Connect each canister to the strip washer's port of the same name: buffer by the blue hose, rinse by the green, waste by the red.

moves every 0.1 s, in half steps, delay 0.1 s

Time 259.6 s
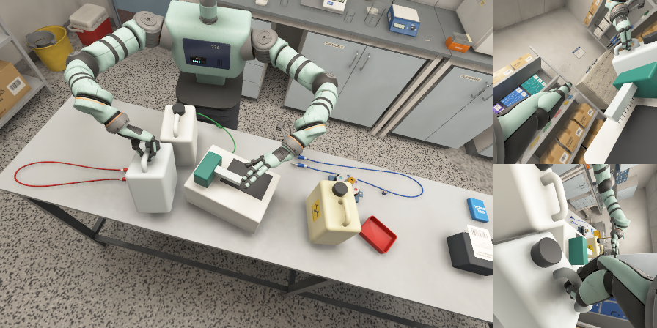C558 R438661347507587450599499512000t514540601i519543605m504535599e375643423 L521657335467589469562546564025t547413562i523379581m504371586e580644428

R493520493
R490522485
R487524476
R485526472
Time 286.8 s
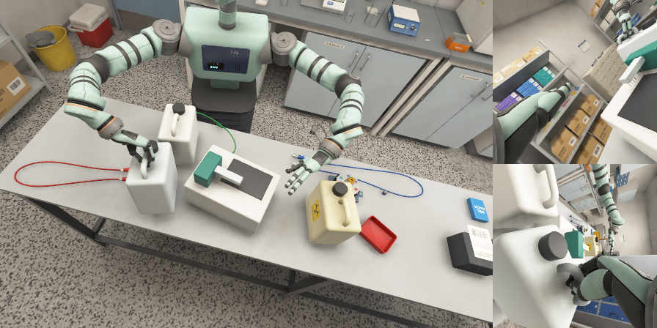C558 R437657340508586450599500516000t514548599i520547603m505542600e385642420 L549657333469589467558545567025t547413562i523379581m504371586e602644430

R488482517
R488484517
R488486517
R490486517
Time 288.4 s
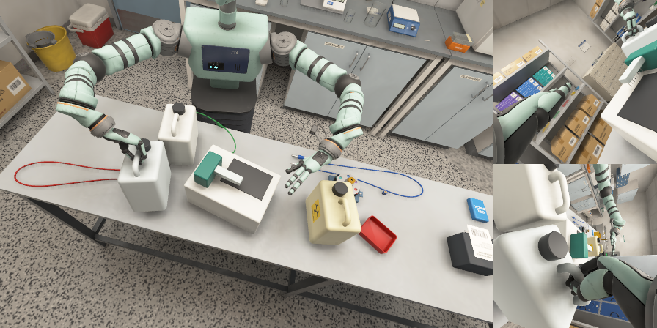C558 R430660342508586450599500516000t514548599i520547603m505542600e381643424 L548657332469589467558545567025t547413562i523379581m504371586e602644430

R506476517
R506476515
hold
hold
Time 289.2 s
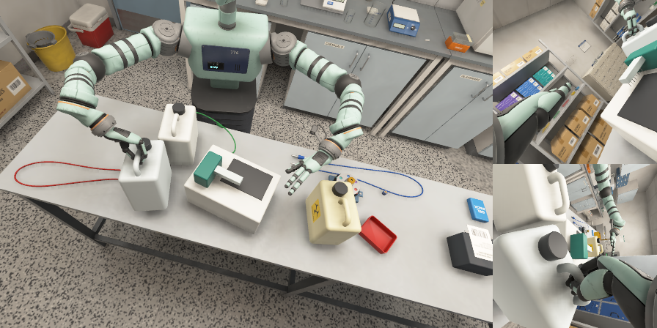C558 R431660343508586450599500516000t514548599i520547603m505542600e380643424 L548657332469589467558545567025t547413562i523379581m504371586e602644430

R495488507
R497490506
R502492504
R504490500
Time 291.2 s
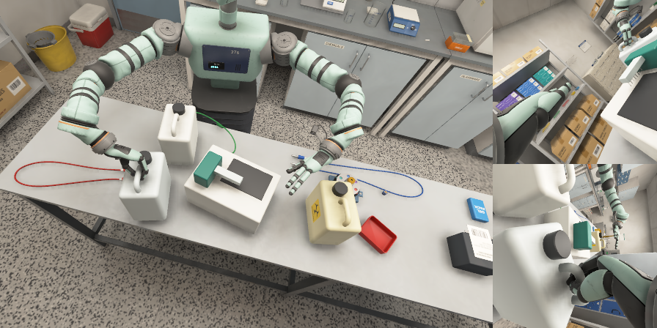C558 R432665333508586450599500515000t514548598i520549603m505545601e388646418 L549657333469589467558545567025t547413562i523379581m504371586e602644430

Rt498474505i501519502m501519503
R497496510500498500500t499480504i499516501m501514501
R495500507i499505500m501508500
Rt500494501i499497500m501500500
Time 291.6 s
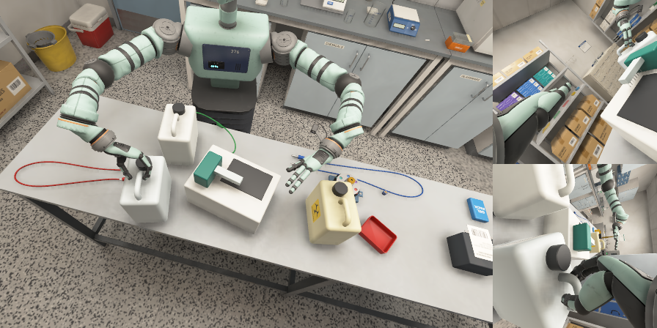C558 R431665335508586450599500515033t513522604i521570605m505567605e388646418 L549656333469589467558546567025t547413562i523379581m504371586e602644429

R500502500i499492500m500493500
Ri500492500
hold
Ri500495500
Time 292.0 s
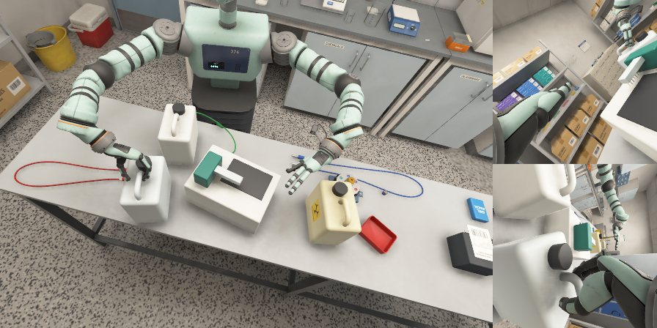C558 R431665334508586450599500516032t512519604i520564606m506562605e388646418 L549657333469589467558545567025t547413562i523379581m504371586e602644429

Rm500498500
Rt500496500i500500499m500502500
R500492504m499503500
R502484504m499504499
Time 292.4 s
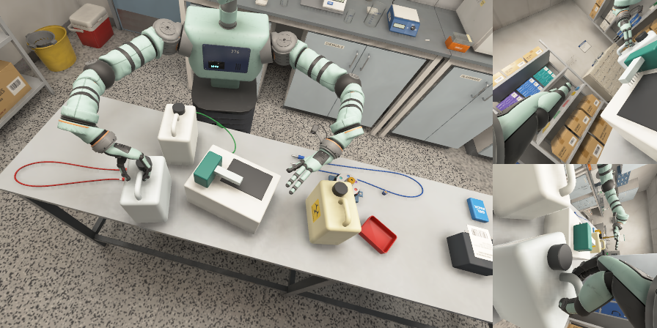C558 R431665334508586450599500516034t512517604i520564605m506563606e388646418 L549657333469589467558545567025t547413562i523379581m504371586e602644429

R505472507i499500500m500502500
R505460511
R501444522500502500500m500499500
R500434534500504500500m500499500
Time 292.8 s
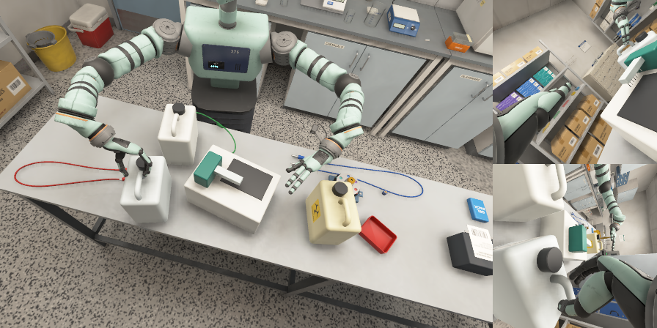C558 R432659336508586450599500515037t512515604i520564605m505565605e388644418 L549657333469589467558545567025t547413562i523379581m504371586e602644429

R494444556500508500500i501501500e462472532
R491462577500514500500e440478553
R490474589500516498500
R490484589502516498500
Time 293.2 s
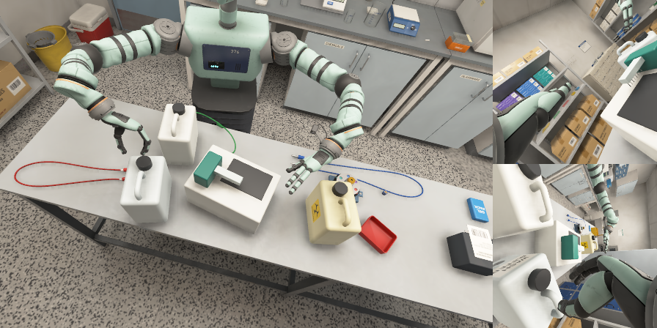C558 R431648349503586449600500507037t512515604i520565605m505565605e379638426 L549657333469589467558545567025t547413562i523379581m504371586e602644429

R492488570502512500500
R495492544502508500500
R497496522
R501498508
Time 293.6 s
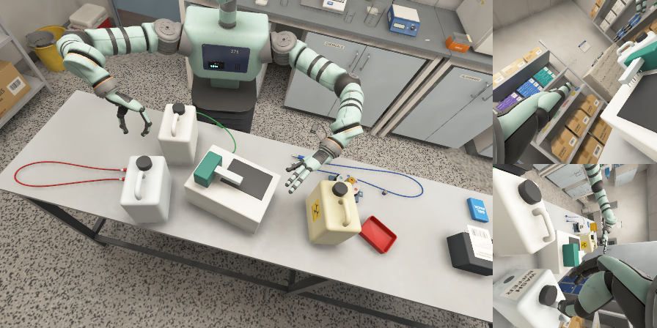C558 R429646362499586449600500498037t512515604i520565605m505565605e369635437 L549657333469589467558545567025t547413562i523379581m504371586e602644429

hold
hold
hold
hold
R498498500
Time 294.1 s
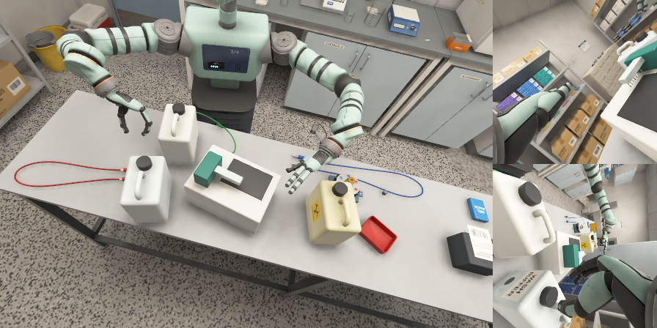C558 R429647362499586450600500499037t512515604i520565605m505565605e369635438 L549657333469589467558545567025t547413562i523379581m504371586e602644429

R496498498
hold
R500498502
R500498502
hold
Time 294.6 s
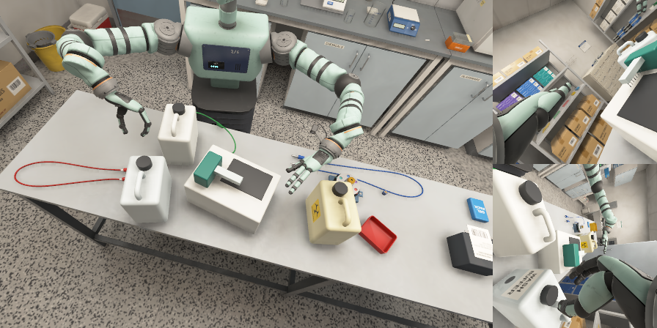C558 R429647361499586450600500499037t512515604i520565605m505565605e369635438 L549657333469589467558545567025t547413562i523379581m504371586e602644429

R502496504500502500500t500501500i500498500m500498500
R511498505500508498500t500504500i500495500m500495500
R525502509502516498500
R541504515504524498500t501510499i499496500m500496499
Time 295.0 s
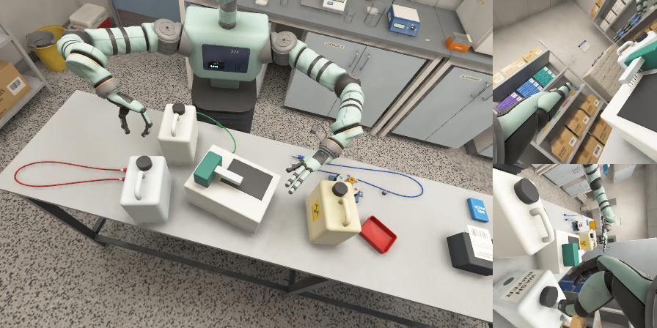C558 R431647362498587450600499494033t512516604i520562605m505562605e369635438 L549657333469589467558545567025t547413562i523379581m504371586e602644429

R552506518504530498500t501500500i500499500m500499500
R558508519504532496500t501506499i499496499m500496499
R558508519506534497500t500498500i501500500m500500501
R558508519506534497500i500501500m500501500
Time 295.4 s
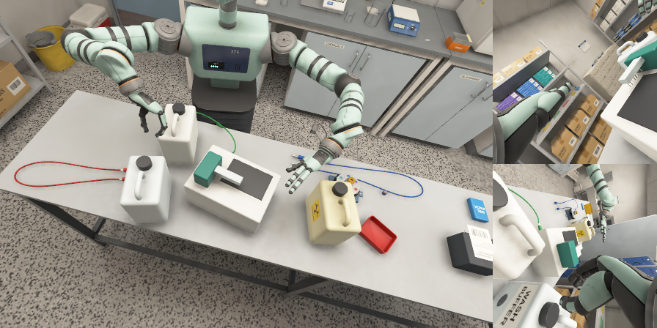C558 R442650365488589455596498471024t513522604i520558605m505558605e371632436 L549657333469589467558545567025t547413562i523379581m504371586e602644429

R558506519504534496500t499497501
R558506521506536497500i500501500m500501500
R558508521506536497500
R558508519506534497500
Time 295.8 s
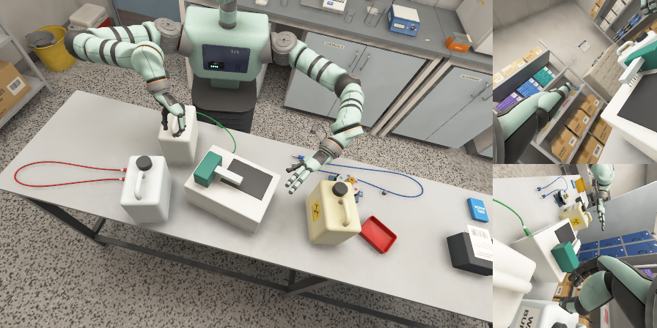C558 R455652369478591464584499446028t513519605i520560605m505560605e378628429 L549657333469589467558545567025t547413562i523379581m504371586e602644429

R558508519507534495500
R558508519505536494500
R556508519505536494500
R556508519503536494500
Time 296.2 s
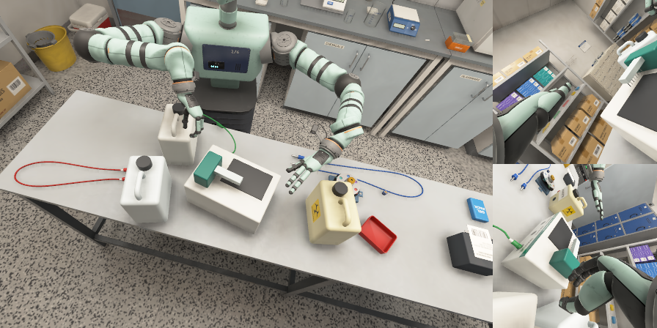C558 R468655373473593475567499426028t513519605i520560605m505560605e390622421 L549657333469589467558545567025t547413562i523379581m504371586e602644429

R556508521503534494500
R556508521503534492500
R556508519501536492500
R554508518501536492500
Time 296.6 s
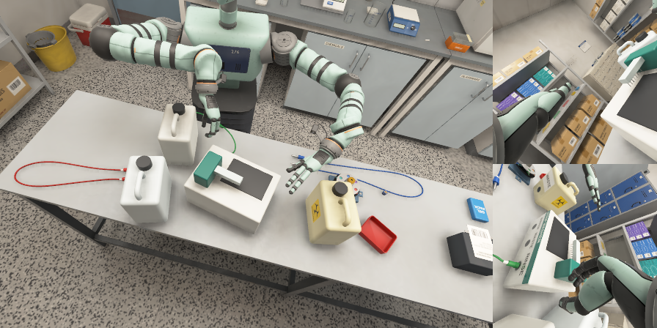C558 R480657377472595485544499410028t513519605i520560605m505560605e406615416 L549657333469589467558545567025t547413562i523379581m504371586e602644429

R554508518503534492500
R554508518503534492500
R554510520503534494500
R554512520501534494500
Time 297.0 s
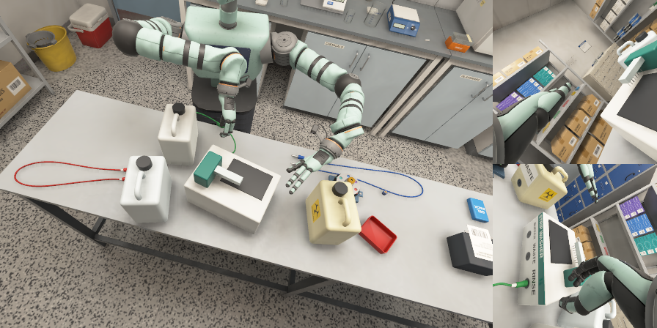C558 R493660381473596494518499402028t513519605i520560605m505560605e424608414 L549657333469589467558545567025t547413562i523379581m504371586e602644429

R550516518501534492500
R545526515501532492500
R535534514501528494500
R521532510500520496500
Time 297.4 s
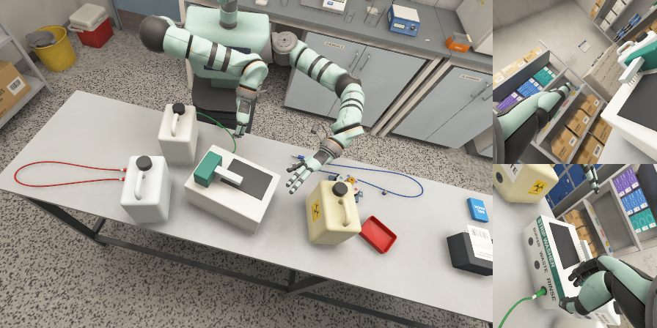C558 R505666384477597501493500400028t513519605i520560605m505560605e441605416 L549657333469589467558546567025t547413562i523379581m504371586e602644429

R509526507500510496500
R504516504498504498500
hold
R498496502500500500500
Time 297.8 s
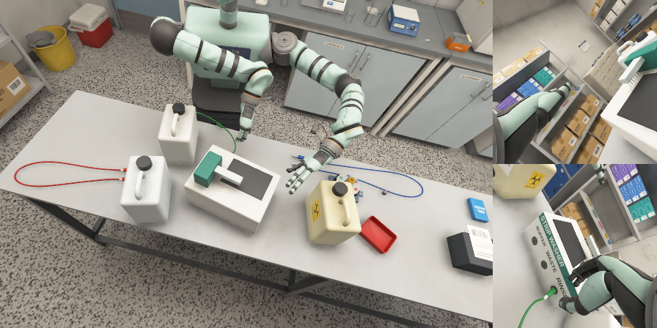C558 R507671385479598503485500401028t513519605i520560605m505560605e448607417 L549657333469589467558545567025t547413562i523379581m504371586e602644429

hold
hold
B500505500
B501515501
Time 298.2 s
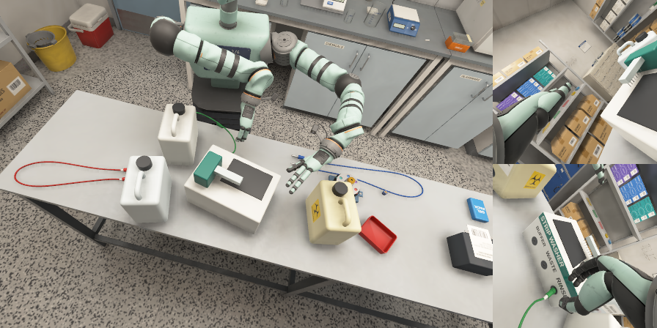C558 R507671385479598503485500401028t513519605i520560605m505560605e448607417 L549657333469589467558545567025t547413562i523379581m504371586e602644429

B501527501
B502538501
R514498504 B502547502
B502554503
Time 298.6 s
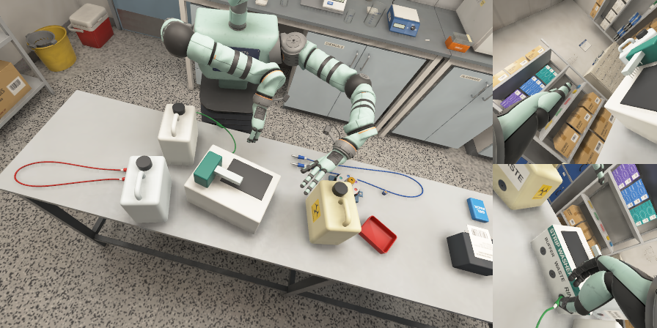C558 R520671385479598503485500401028t513519605i520560605m505560605e460607416 L562656333469589467558545568025t547413562i523379581m504371586e613644429

B503559503
B503561502
B503561502
B502559503
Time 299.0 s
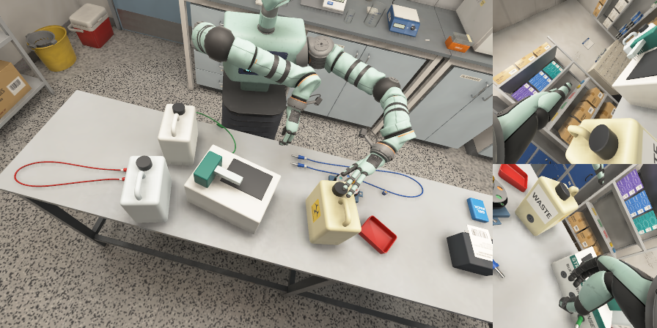C558 R549671384479598503486500401028t513519605i520560605m505560605e486607415 L591657333469589466557546568025t547413562i523379581m504371586e639644429

B502555503
B502547502
B502538501
B501528501
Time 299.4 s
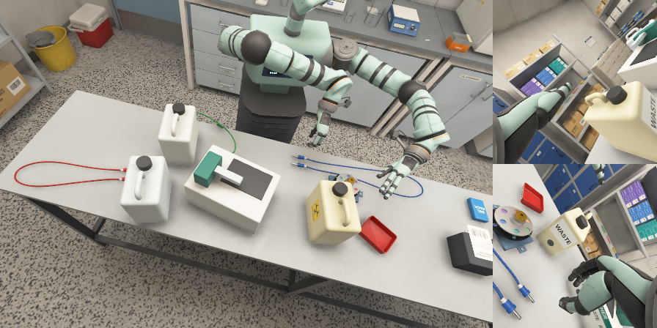C558 R574671384478598503487500401028t513519605i520560605m505560605e510607415 L616657333469589466557546568025t547413562i523379581m504371586e664644430

B501515501
hold
hold
hold
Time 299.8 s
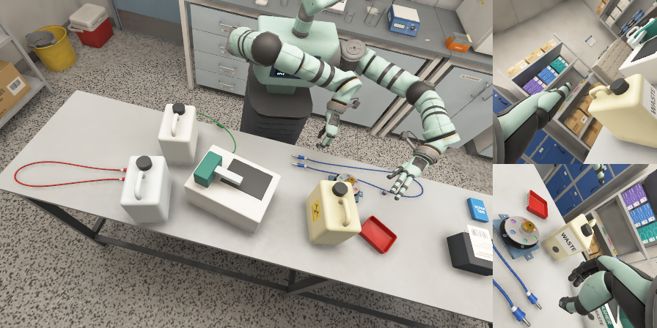C558 R578671384479598503487500401028t513519605i520560605m505560605e518607414 L621657333469589466557546569025t547413562i523379581m504371586e672644430

hold
hold
hold
hold
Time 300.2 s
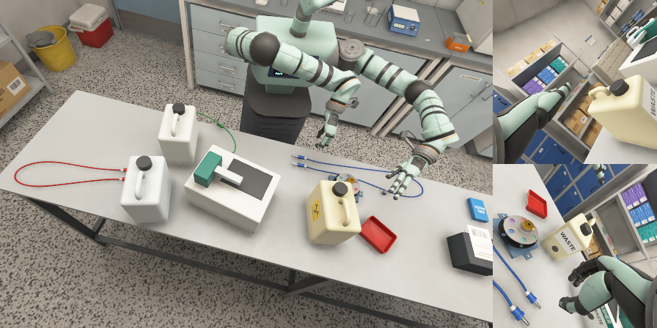C558 R579671384479598503487500401028t513519605i520560605m505560605e518607415 L621657333469589466557546569025t547413562i523379581m504371586e672644430

hold
R494518503 L494496503
R494542503
R496560504
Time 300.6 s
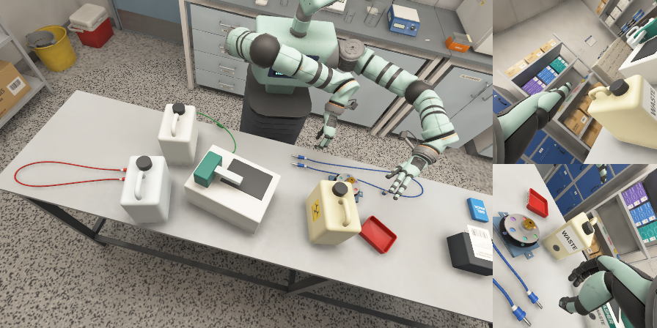C558 R578674384479598503487500401028t513519605i520560605m505560605e518608414 L621657333470589466557545569025t547413562i523379581m504371586e672644430

R496572504500500498500
R494574503
R494572503
R494560503
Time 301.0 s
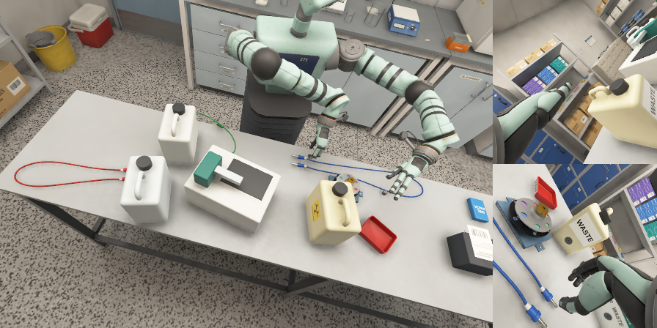C558 R577690384479598503487500401028t513519605i520560605m505560605e520616411 L621657333469589466557546569025t547413562i523379581m504371586e672644430

R496546504e504540486 Le496500496
R498530504
R498516502
R498506502
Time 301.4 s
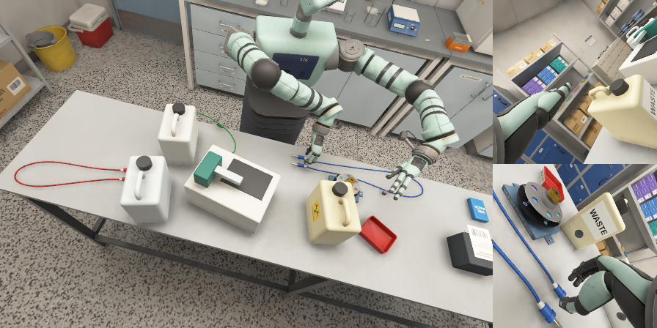C558 R577700385479598503487500401028t513519605i520560605m505560605e521623408 L621657333470589466557546569025t547413562i523379581m504371586e672644430

hold
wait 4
R496498502
hold
hold
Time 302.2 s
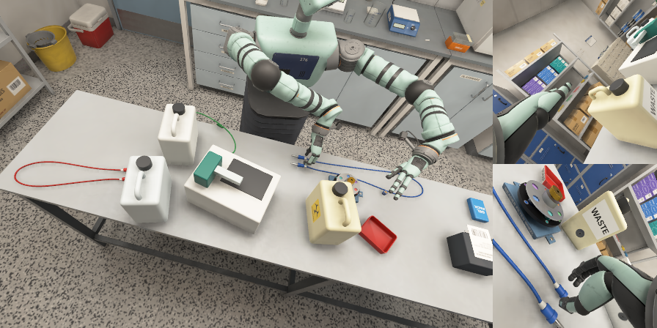C558 R577701384479598503487500401028t513519605i520560605m505560605e521624408 L621657333470589466557546569025t547413562i523379581m504371586e672644430

R498496502
hold
R498498502
R494506499
R491514495
R489518493
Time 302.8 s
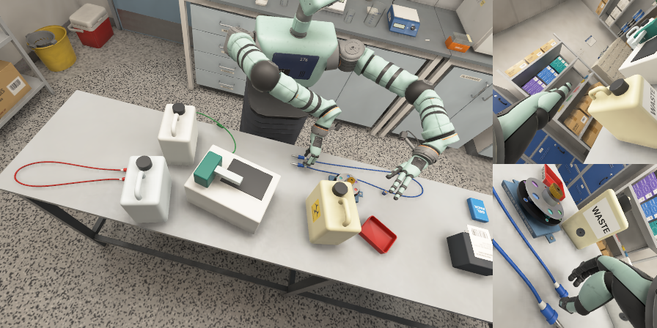C558 R576702384479598503487500401028t513519605i520560605m505560605e521625408 L621657333470589466557546569025t547413562i523379581m504371586e672644430

R489522493
R491520495
R494518499
R498516502
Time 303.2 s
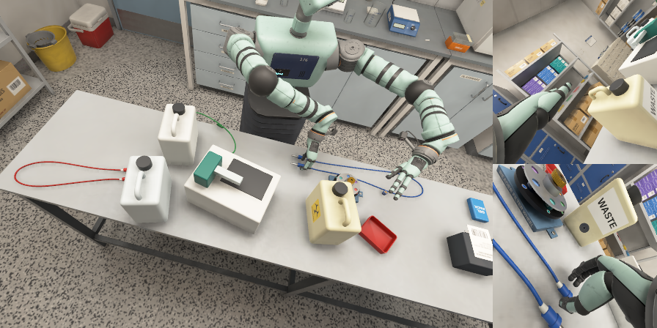C558 R574707382479598503487500401028t513519605i520560605m505560605e520628407 L621657333470589466557545569025t547413562i523379581m504371586e672644430

R498514502
R498510502
R498506502
hold
